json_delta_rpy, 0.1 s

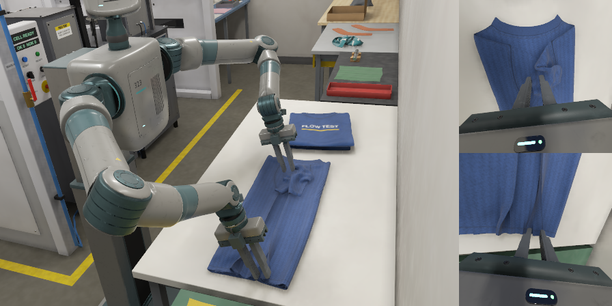R 549 -268 851, 36 0 -93, 93 0 36, 22. L 508 264 862, 27 0 -96, 96 0 27, 22. Base. Camera 795 -1055 1687, -32 81 -49, 94 33 -7

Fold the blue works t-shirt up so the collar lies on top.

{"right": {"position": {"x": -2.1, "y": 0.5, "z": 9.1}, "rotation": {"roll": -0.3, "pitch": 3.2, "yaw": 0.0}}, "left": {"position": {"x": -3.4, "y": -0.5, "z": 8.5}, "rotation": {"roll": 0.2, "pitch": 3.0, "yaw": 0.0}}}
